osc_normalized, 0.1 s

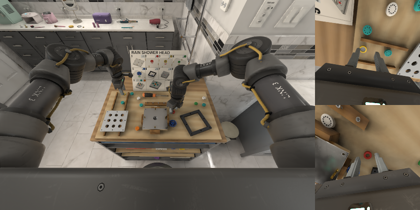R 513 -110 44, 0 0 -100, 70 -71 0, 42. L 668 260 64, 0 0 -100, -100 1 0, 42. Base. Head 0 54. Camera 122 0 647, 58 0 -81, 0 -100 0

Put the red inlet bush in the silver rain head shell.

[-0.001, 0.001, -0.022, 0.000, 0.000, 0.000, 0.23, 0.022, 0.014, -0.001, 0.000, 0.000, 0.000, 0.24, 0.000, 0.000, 0.000, 0.000, 0.000]
